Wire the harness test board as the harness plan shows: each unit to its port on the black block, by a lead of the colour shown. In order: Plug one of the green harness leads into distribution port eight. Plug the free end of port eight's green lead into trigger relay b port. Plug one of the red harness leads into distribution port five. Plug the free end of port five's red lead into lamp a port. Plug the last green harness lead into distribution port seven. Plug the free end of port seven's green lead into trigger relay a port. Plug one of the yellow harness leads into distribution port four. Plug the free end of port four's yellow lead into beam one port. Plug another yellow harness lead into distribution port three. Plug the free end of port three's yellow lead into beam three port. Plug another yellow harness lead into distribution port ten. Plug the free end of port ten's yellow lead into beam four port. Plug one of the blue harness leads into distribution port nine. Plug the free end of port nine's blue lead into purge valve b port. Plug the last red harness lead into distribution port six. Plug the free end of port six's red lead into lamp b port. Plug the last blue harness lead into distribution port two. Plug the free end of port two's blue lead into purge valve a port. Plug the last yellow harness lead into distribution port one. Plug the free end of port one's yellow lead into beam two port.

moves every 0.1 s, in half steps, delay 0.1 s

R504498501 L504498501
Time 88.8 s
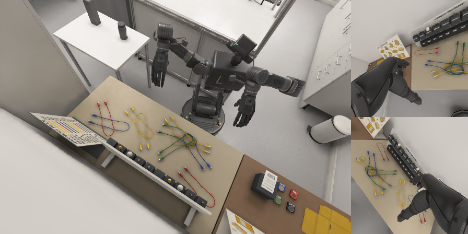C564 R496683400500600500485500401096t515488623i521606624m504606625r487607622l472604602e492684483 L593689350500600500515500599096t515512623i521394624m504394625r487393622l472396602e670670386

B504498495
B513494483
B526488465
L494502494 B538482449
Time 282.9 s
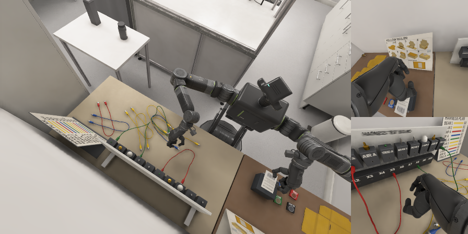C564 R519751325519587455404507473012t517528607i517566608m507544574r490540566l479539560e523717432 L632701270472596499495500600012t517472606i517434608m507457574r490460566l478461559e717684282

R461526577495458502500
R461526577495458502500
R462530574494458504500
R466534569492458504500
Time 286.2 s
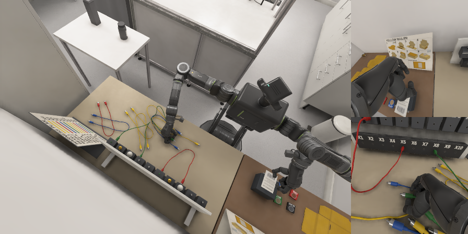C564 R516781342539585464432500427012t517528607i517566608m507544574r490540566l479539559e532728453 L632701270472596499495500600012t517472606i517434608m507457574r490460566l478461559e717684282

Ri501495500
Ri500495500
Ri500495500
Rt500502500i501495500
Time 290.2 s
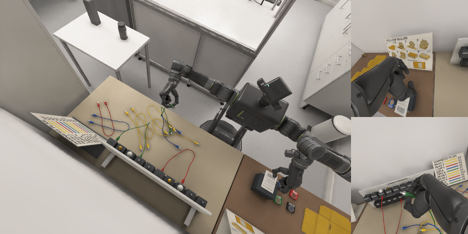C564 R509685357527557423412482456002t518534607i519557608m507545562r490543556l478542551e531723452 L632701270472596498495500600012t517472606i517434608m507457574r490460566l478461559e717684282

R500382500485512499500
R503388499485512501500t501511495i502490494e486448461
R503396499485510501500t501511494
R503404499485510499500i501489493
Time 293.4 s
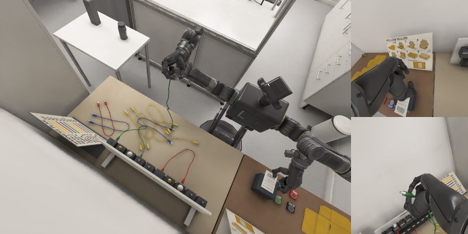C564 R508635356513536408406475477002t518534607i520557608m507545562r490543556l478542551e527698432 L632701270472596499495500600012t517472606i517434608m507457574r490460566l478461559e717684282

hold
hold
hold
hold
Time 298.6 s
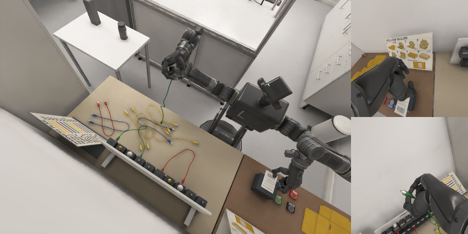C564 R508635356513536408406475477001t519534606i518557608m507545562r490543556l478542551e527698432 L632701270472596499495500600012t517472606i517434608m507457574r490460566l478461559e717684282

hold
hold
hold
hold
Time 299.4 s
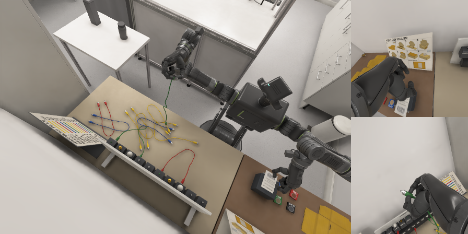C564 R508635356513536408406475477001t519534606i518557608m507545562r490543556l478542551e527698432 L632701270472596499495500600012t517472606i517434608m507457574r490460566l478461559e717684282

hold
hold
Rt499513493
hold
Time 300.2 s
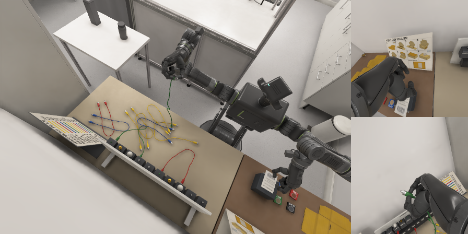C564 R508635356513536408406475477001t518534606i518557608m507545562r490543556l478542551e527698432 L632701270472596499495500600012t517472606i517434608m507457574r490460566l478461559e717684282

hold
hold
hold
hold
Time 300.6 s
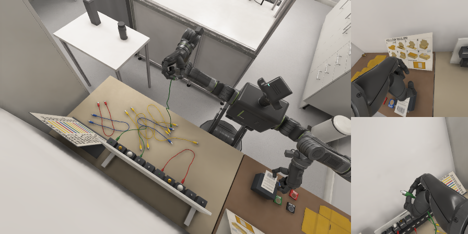C564 R508635356513536408406475477001t518534606i518557608m507545562r490543556l478542551e527698432 L632701270472596499495500600012t517472606i517434608m507457574r490460566l478461559e717684282

hold
hold
hold
hold
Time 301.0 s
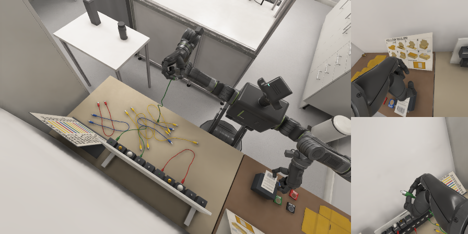C564 R508635356513536408406475477001t518534606i518557608m507545562r490543556l478542551e527698432 L632701270472596499495500600012t517472606i517434608m507457574r490460566l478461559e717684282

hold
hold
hold
hold
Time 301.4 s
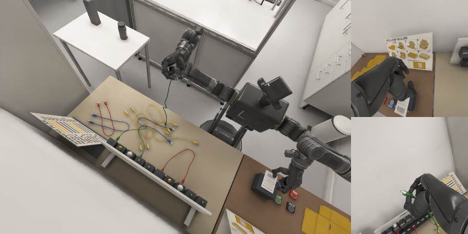C564 R508635356513536408406475477001t518534606i518557608m507545562r490543556l478542551e527698432 L632701270472596499495500600012t517472606i517434608m507457574r490460566l478461559e717684282

hold
hold
hold
hold
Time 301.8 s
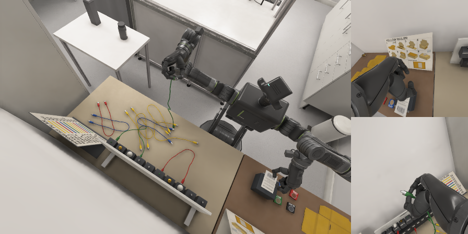C564 R508635356513536408406475477001t518534606i518557608m507545562r490543556l478542551e527698432 L632701270472596499495500600012t517472606i517434608m507457574r490460566l478461559e717684282

hold
hold
hold
hold
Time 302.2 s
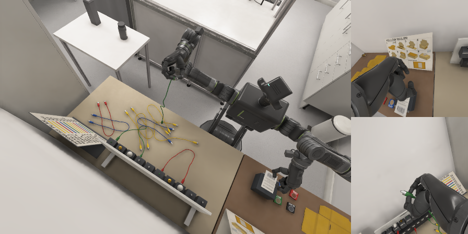C564 R508635356513536408406475477001t518534606i518557608m507545562r490543556l478542551e527698432 L632701270472596499495500600012t517472606i517434608m507457574r490460566l478461559e717684282

hold
hold
hold
hold
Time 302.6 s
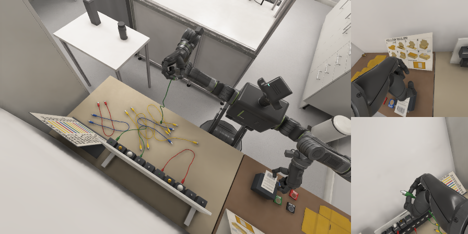C564 R508635356513536408406475477001t518534606i518557608m507545562r490543556l478542551e527698432 L632701270472596499495500600012t517472606i517434608m507457574r490460566l478461559e717684282

hold
hold
hold
hold
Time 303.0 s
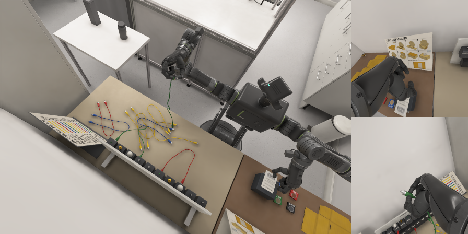C564 R508635356513536408406475477001t518534606i518557608m507545562r490543556l478542551e527698432 L632701270472596499495500600012t517472606i517434608m507457574r490460566l478461559e717684282

hold
hold
hold
hold
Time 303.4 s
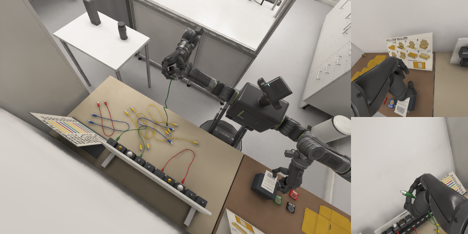C564 R508635356513536408406475477001t518534606i518557608m507545562r490543556l478542551e527698432 L632701270472596499495500600012t517472606i517434608m507457574r490460566l478461559e717684282

hold
hold
hold
hold
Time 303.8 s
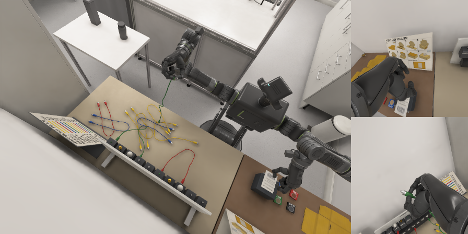C564 R508635356513536408406475477001t518534606i518557608m507545562r490543556l478542551e527698432 L632701270472596499495500600012t517472606i517434608m507457574r490460566l478461559e717684282

hold
hold
hold
hold
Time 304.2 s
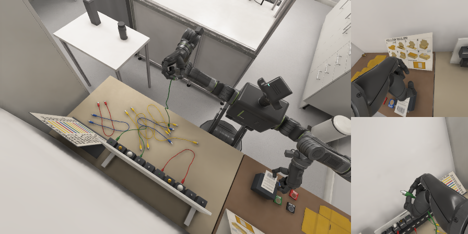C564 R508635356513536408406475477001t518534606i518557608m507545562r490543556l478542551e527698432 L632701270472596499495500600012t517472606i517434608m507457574r490460566l478461559e717684282

hold
hold
hold
hold
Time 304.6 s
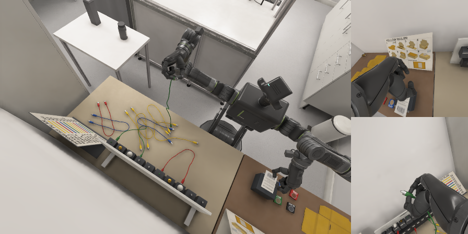C564 R508635356513536408406475477001t518534606i518557608m507545562r490543556l478542551e527698432 L632701270472596499495500600012t517472606i517434608m507457574r490460566l478461559e717684282

hold
hold
hold
hold
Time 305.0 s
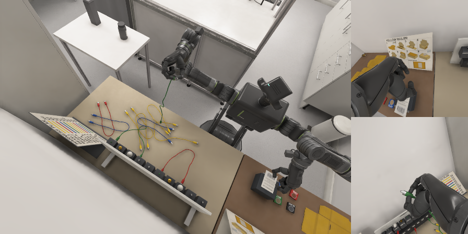C564 R508635356513536408406475477001t518534606i518557608m507545562r490543556l478542551e527698432 L632701270472596499495500600012t517472606i517434608m507457574r490460566l478461559e717684282

hold
hold
hold
hold
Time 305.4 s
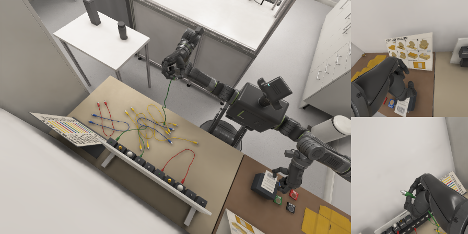C564 R508635356513536408406475477001t518534606i518557608m507545562r490543556l478542551e527698432 L632701270472596499495500600012t517472606i517434608m507457574r490460566l478461559e717684282

hold
hold
hold
hold
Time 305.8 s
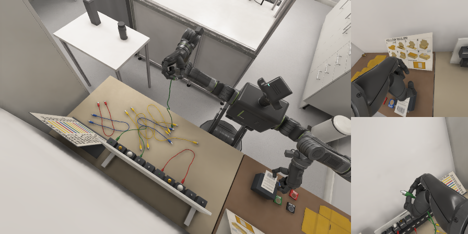C564 R508635356513536408406475477001t518534606i518557608m507545562r490543556l478542551e527698432 L632701270472596499495500600012t517472606i517434608m507457574r490460566l478461559e717684282

hold
hold
hold
hold
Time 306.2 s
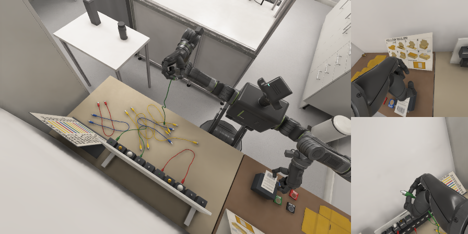C564 R508635356513536408406475477001t518534606i518557608m507545562r490543556l478542551e527698432 L632701270472596499495500600012t517472606i517434608m507457574r490460566l478461559e717684282

hold
Rt500512494i503486490
R510496495
R525494483501498498500
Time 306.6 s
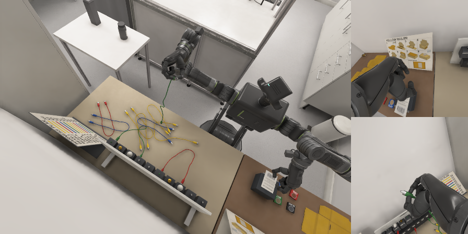C564 R508635356513536408406475477001t518534606i519557608m507545562r490543556l478542551e527698432 L632701270472596499495500600012t517472606i517434608m507457574r490460566l478461559e717684282

R538492471
R546490465501496496500
R547490463
R546492465501496496500
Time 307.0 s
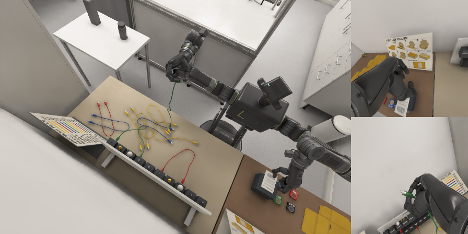C564 R514634350515537408406477476001t518534606i519557608m507545562r490543556l478542551e527695429 L632701270472596499495500600012t517472606i517434608m507457574r490460566l478461559e717684282

R547492463501496496500
R553492457501494496500
R562490449501494496500
R576490439502494494500
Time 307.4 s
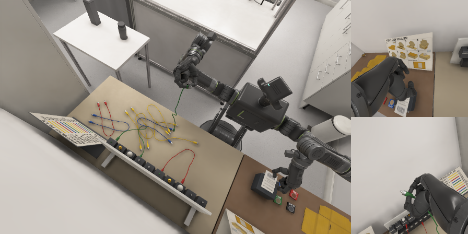C564 R523633343518537409406480473001t518534606i519557608m507545562r490543556l478542551e528691424 L632701270472596499495500600012t517472606i517434608m507457574r490460566l478461559e717684282

R584490434502494494500
R587492431502492494500e514460458
R585494430502492494500e517460457
R585494432502492494500e520460454
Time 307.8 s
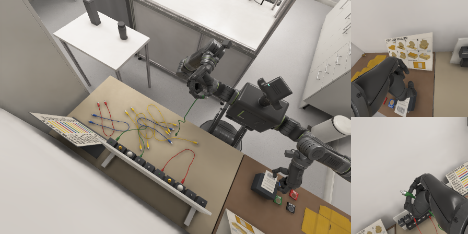C564 R538632330524537410406484468001t518534606i519557608m507545562r490543556l478542551e530684416 L632701269472596499495500600012t517472606i517434608m507457574r490460566l478461559e717684282

R585496432502494494500
R585496432502494494500t500508496i502489493
R585498432502492494500t499508496
R585498430502492494500i500490493
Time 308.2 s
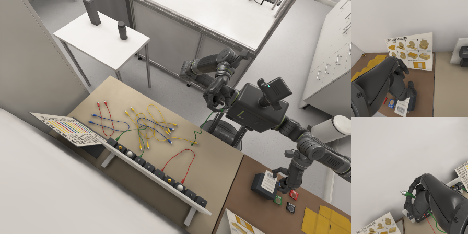C564 R554631317529538412407488464002t518534607i522556608m507545562r490543556l478542551e534677406 L632701269472596499495500600012t517472606i517434608m507457574r490460566l478461559e717684282

R585500432502492494500t501509496i497491494
R585502432503494492500
R585504432503492492500
R583504431502492494500e540470444
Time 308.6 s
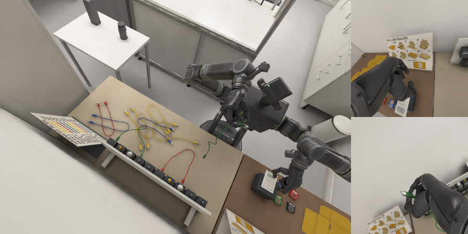C564 R570632304535538414409493460002t517534607i518557608m507545562r490543556l478542551e541671394 L632701269472596499495500600012t517472606i517434608m507457574r490460566l478461559e717684282

R577504437502494494500
R561504451499496496500
R548504464499496496500
R541504468
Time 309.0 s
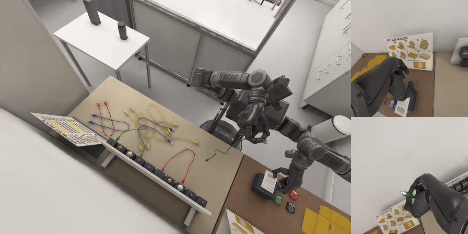C564 R584633292540538416410496456002t517534607i518557608m507545562r490543556l478542551e547668386 L633701269472596499495500600012t517472606i517434608m507457574r490460566l478461559e717684282

R540502469501496496500
R543504468
R539502471501496496500
R534502476
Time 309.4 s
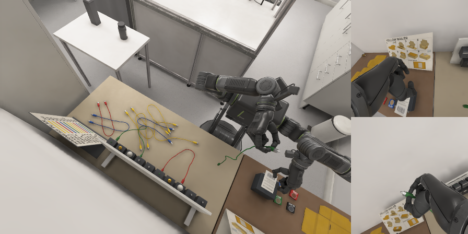C564 R592634286542538417411499454002t517534607i518557608m507545562r490543556l478542551e552666380 L632701269472596499495500600012t517472606i517434608m507457574r490460566l478461559e717684282

R513508487501500498500
R480528504504504499500
R450544517506508500500
R435552524508512501500
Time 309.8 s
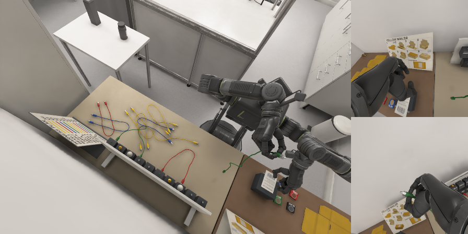C564 R593638283542539418411500455002t517534607i518557608m507545562r490543556l478542551e550668380 L633701269472596499495500600012t517472606i517434608m507457574r490460566l478461559e717684282

R432554525508512503500
R434554526508512501500t502510495i502490493m500500501
R437554525508512501500t502511495i502489493
R437554525508512501500
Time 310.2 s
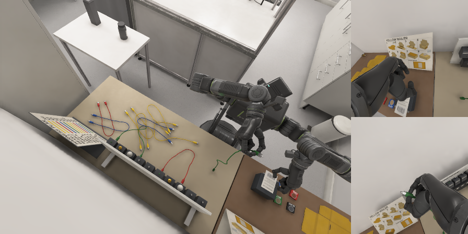C564 R580648287535543417408502462002t518534607i518557608m507545562r490543556l478542551e542673386 L632701269472596499495500600012t517472606i517434608m507457574r490460566l478461559e717684282

R437554523508512503500
R435558524510514501500
R435560524510516501500e472526533
R432566525513518500500e474526533
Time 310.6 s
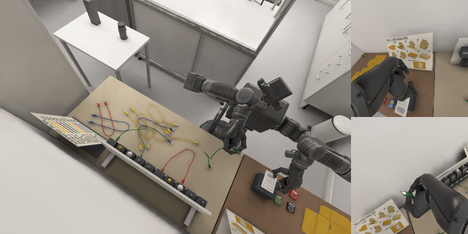C564 R567660291528548417405503470002t518534607i519556608m507545563r490543556l478542551e536679392 L632701269472596499495500600012t517472606i517434608m507457574r490460566l478461559e717684282

R428572524513518500500e474528533
R426576523515520499500
R422580524515522499500
R422584524515524499500
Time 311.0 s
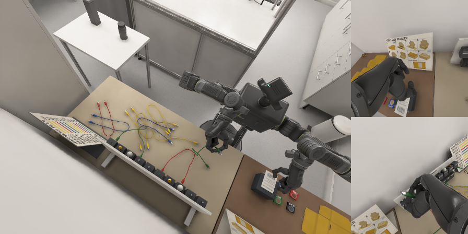C564 R553674295517555418402505483002t518534607i519557608m507545563r490543556l478542551e531684398 L632701269472596499495500600012t517472606i517434608m507457574r490460566l478461559e717684282

R422586524516524497500
R425584523516524497500t501512494i502488492
R425586523516526495500
R426586523518526496500i501488492
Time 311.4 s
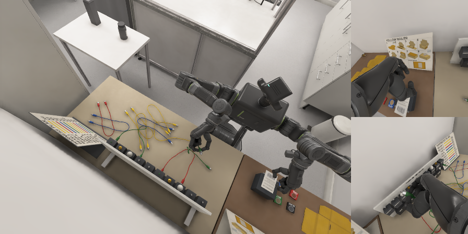C564 R537691300506562422400508499002t518534607i522556608m507545563r490543556l478542551e526692402 L632701269472596499495500600012t517472606i517434608m507457574r490460566l478461559e717684282

R425588523516526495500t502512494m500500499
R427586521516526495500t503509495i497491494e489524513
R426588525517526493500t503509496i500491495
R430586531517526493500
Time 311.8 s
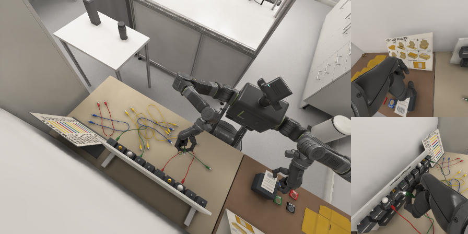C564 R522708304496571429402511517002t518534606i518557608m507545562r490543556l478542551e524697404 L632701269472596499495500600012t517472606i517434608m507457574r490460566l478461559e717684282

R432588538515526493500t501510495i502490494
R436586544513526492500
R439586553513526492500
R445584561513524492500
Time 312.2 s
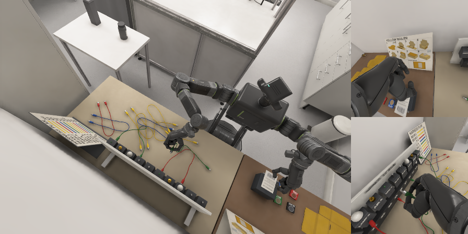C564 R509726311489578438407514534002t519534606i518557608m507545562r490543556l478542551e522704408 L632701269472596499495500600012t517472606i517434608m507457574r490460566l478461559e717684282

R450584565511522491500
R451586563511520491500
R451590551511518493500
R450596527509516492500e496526507
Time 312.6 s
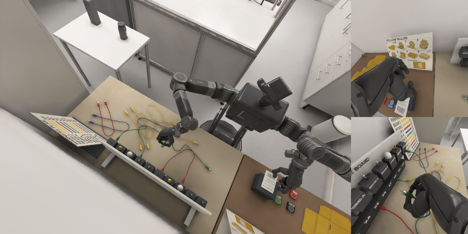C564 R499743323485583446414515548002t519534606i518557608m507545562r490543556l478542551e520711415 L632701270472596499495500600012t517472606i517434608m507457574r490460566l478461559e717684282

R453600496506514494500e496520482
R455594464t501511495i502489493m500500501
R458582439502504501500t501513494i503487492
R456566426t501515492i503485490
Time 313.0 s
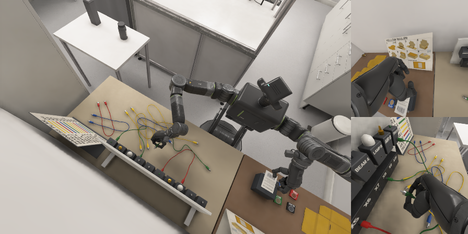C564 R489762321484586451418516555002t519534606i518557608m507545562r490543556l478542551e520715408 L632701270472596499495500600012t517472606i517434608m507457574r490460566l478461559e717684282

R460544427t502517491i504484489
R466524438500500500500t502519489i504482487
R479508457
R489498477t502519489
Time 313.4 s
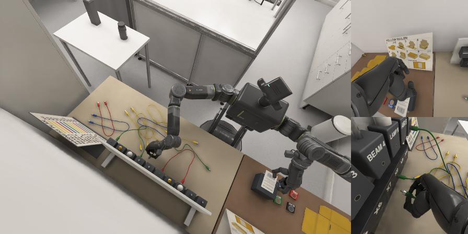C564 R481771309484586452418516556001t519534606i519557608m507545563r490543556l478542551e521717395 L632701269472596499495500600012t517472606i517434608m507457574r490460566l478461559e717684282

R497496490
hold
hold
hold
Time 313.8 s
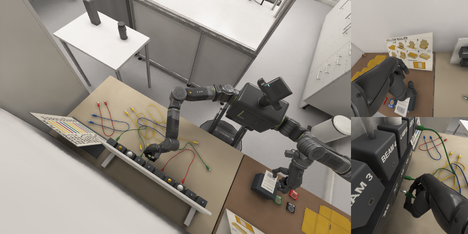C564 R480771307484586451418516555001t519535606i519557608m507545563r490543556l478542551e521717393 L632701270472596499495500600012t517472606i517434608m507457574r490460566l478461559e717684282

R502496501
hold
hold
hold
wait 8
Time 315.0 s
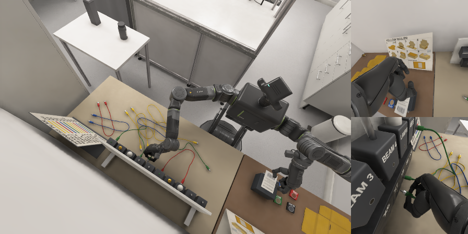C564 R480771307484586451418516555001t519535606i519557608m507545563r490543556l478542551e521717393 L632701269472596499495500600012t517472606i517434608m507457574r490460566l478461559e717684282

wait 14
Rt501518489i504481486
hold
hold
R501498503503496499500
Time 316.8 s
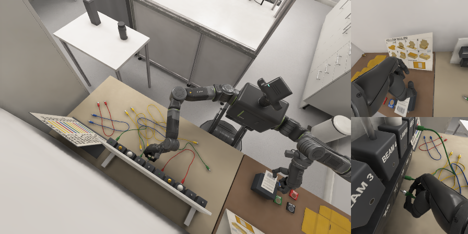C564 R480771307484586451418516555001t519535606i519557608m507545563r490543556l478542551e521717393 L632701269472596499495500600012t517472606i517434608m507457574r490460566l478461559e717684282

R501500504507490498500
R501502504510486497500
R502504505510486497500
R503502503508490496500
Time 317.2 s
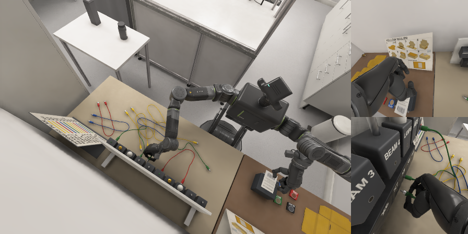C564 R480772307489589455415515550001t519535606i519557608m507545563r490543556l478542551e521717394 L632701269472596499495500600012t517472606i517434608m507457574r490460566l478461559e717684282

Rt501516491i504483487
Rt500512494i503486491m500500499r500500499l501501499
Rt499508497i502490494
hold
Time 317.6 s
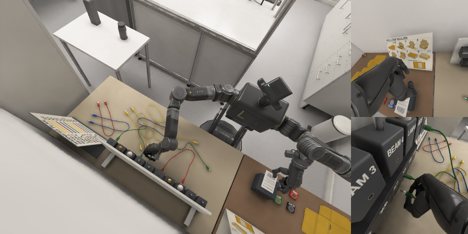C564 R480772307491589456414515548001t518534606i518557608m507545562r490543555l478542550e521717394 L632701269472596499495500600012t517472606i517434608m507457574r490460566l478461559e717684282

R500498500
R499498496
R496498492
R495498490
